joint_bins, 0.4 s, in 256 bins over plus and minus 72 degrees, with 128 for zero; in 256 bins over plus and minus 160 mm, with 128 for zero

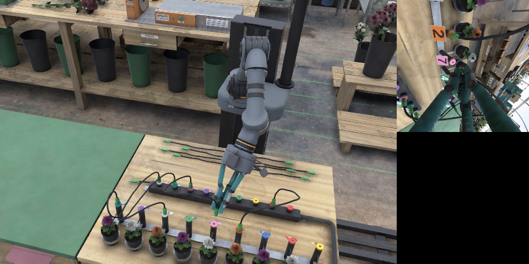R joints -12 -8 27 109 -73 26 112, 725 107 977, 62 -15 -77, 55 78 29, 14. Torso joints 733. Base. Camera 1415 286 1861, -73 -27 -63, -36 93 2

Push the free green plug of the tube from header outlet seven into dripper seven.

130 126 132 131 109 124 148 0 128 128 128 128
